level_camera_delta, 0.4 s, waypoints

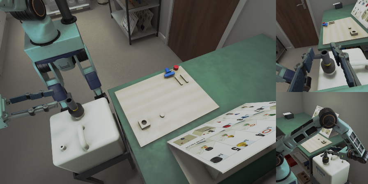R -336 430 283, 80 31 50, 53 -1 -85, 50. Base. Camera 597, -3 81 58, 100 3 0

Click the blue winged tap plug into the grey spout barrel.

R501500500500500500500 B500528500
